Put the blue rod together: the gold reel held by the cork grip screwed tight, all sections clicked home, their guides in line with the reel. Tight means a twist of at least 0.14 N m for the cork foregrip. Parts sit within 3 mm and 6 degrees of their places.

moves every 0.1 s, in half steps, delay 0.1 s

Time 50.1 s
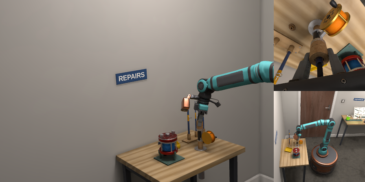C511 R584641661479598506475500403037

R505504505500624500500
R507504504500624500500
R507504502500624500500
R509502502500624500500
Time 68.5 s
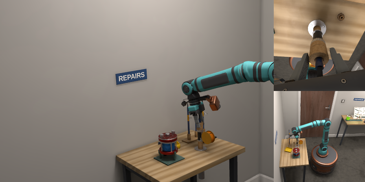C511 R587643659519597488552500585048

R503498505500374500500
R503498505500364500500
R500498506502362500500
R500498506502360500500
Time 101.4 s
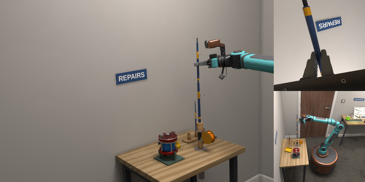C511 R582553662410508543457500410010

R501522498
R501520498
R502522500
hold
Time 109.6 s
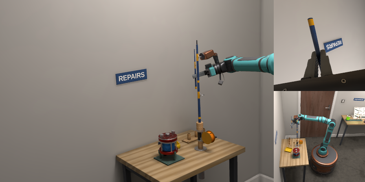C511 R583568685405527518481500402007

R497342455
R497342457
R498342461
R498342461
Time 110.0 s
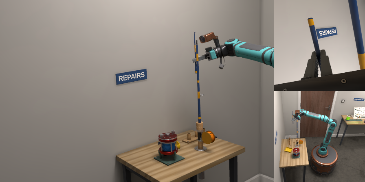C511 R583546679405527518481500402007

R499342463
R498342461
R498344459
R498352453
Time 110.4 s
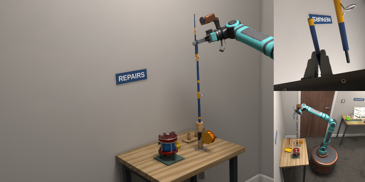C511 R582518673405527518481500402007

R496368445
R495408441
R496450443
R498482459
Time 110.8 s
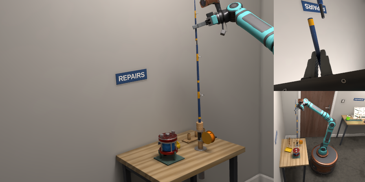C511 R582499666405527518481500402007

hold
hold
hold
hold
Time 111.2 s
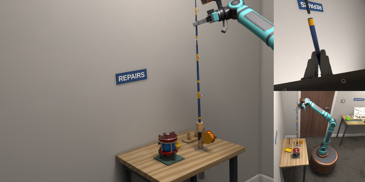C511 R582497661405526518481500402007

hold
R501502496
R501504496
R501508496
R501510498
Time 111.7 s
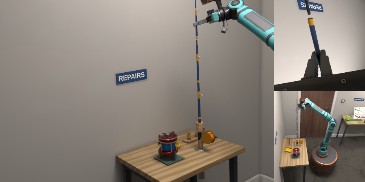C511 R582498661405526518481500402007

R500512498
R500512498
R501510498
R501508498
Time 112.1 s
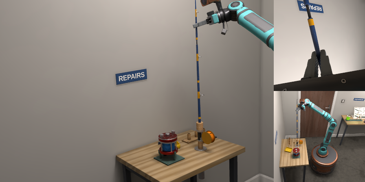C511 R581500661405526518481500402007

R501506498
hold
hold
hold
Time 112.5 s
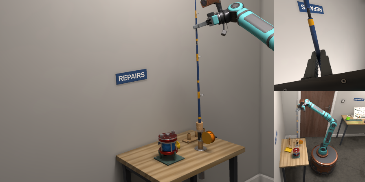C511 R581501661405526518481500402007

R501506498
R501512498
R501520498
R501520498
R501522498
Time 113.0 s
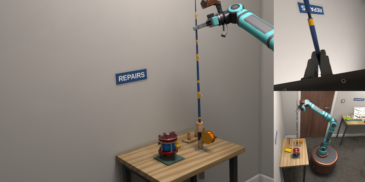C511 R581504661405526518481500402007

R501522498
R501520498
R501522498
hold
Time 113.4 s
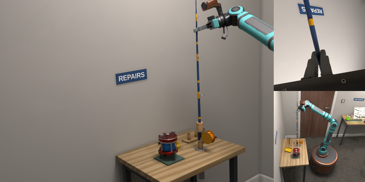C511 R582506660405525518481501402007

hold
hold
R497512503
R497506503
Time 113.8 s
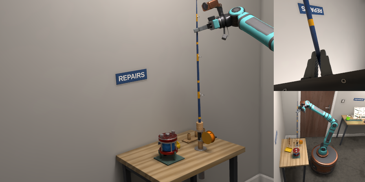C511 R582506660405524518481501402007

R497500503
R498496500
R500494500
R501492498
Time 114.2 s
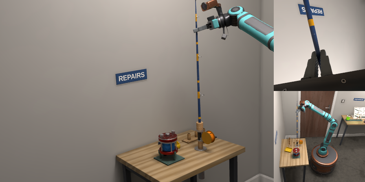C511 R581506661405526518481500402007

hold
hold
R503492495500500500523
hold
hold
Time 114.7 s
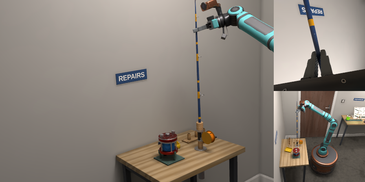C511 R581506661405526518481500402017

hold
R502498500
R515494494
R532490490502500500504
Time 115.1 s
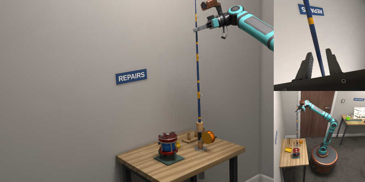C511 R582505661405526518481500402030

R558484485
R580484480500500500526
R594490478
R597498477
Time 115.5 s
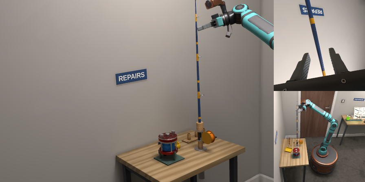C511 R591503659405526518481500402060

R586500480
R566502483
R539502490
R519502495
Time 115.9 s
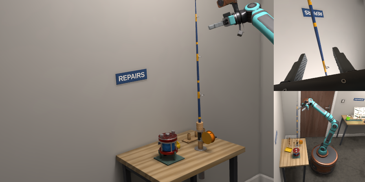C511 R604503657405526518481500402060

hold
hold
hold
hold
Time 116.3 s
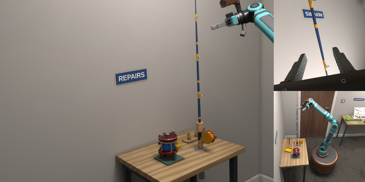C511 R605504656405526518481500402060

hold
hold
hold
hold
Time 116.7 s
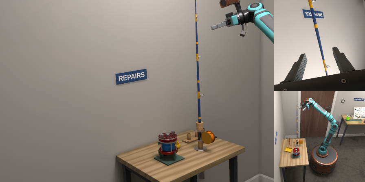C511 R605504656405526518481500402060

hold
hold
hold
hold
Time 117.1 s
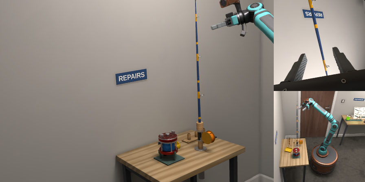C511 R605504656405526518481500402060

done
